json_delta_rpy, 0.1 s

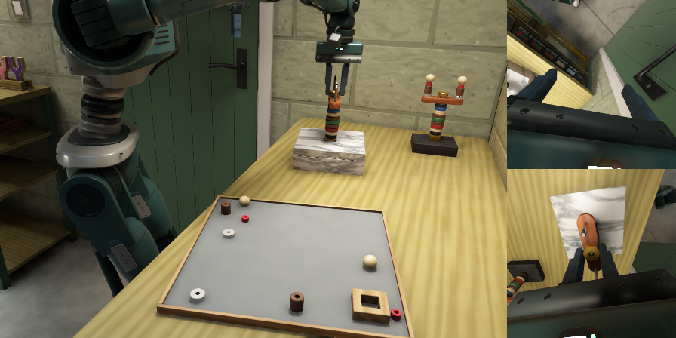R 559 -6 197, 0 0 -100, -98 22 0, 26. L 330 350 305, 0 0 -100, 0 100 0, 110. Base. Camera 220 -1041 436, 11 91 -40, 99 -12 1

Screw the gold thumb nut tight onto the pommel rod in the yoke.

{"right": {"grip": 0.00}}
